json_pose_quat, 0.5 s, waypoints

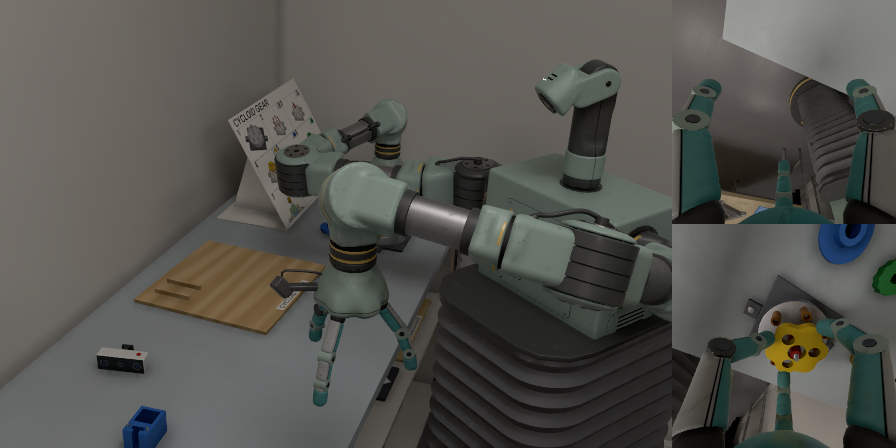R -9 -568 70, 0 0 -100, -80 -60 0, 63, tips 0 -20 146, 42 25 146, -42 24 146. L 540 73 231, 0 0 -100, 0 -100 0, 142, tips 0 82 147, 71 -41 147, -71 -41 147. Base. Camera 1057 787 842, -51 -75 -42, -83 55 3
{"right": {"position": [-0.009, -0.568, 0.070], "rotation": [0.001, -0.896, 0.445, 0.000], "gripper": 0.063, "thumb": [0.000, -0.020, 0.146], "index": [0.042, 0.025, 0.146], "middle": [-0.042, 0.024, 0.146]}, "left": {"position": [0.540, 0.073, 0.231], "rotation": [0.001, -1.000, 0.000, 0.001], "gripper": 0.142, "thumb": [0.000, 0.082, 0.147], "index": [0.071, -0.041, 0.147], "middle": [-0.071, -0.041, 0.147]}, "base": [0.000, 0.000, 0.000]}

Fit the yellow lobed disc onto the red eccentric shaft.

{"right": {"position": [-0.010, -0.570, 0.062], "gripper": 0.048, "thumb": [0.000, -0.015, 0.144], "index": [0.029, 0.019, 0.145], "middle": [-0.028, 0.020, 0.144]}, "left": {"rotation": [0.000, -1.000, 0.000, 0.000]}}
